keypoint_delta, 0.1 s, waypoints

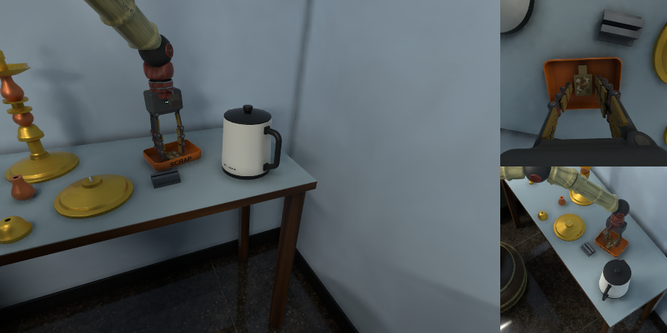R -229 365 710, 3 100 -4, -77 0 -64, 50. Camera 396, 2 51 86, 100 -4 0

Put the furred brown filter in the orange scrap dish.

R500460500500500501500500500
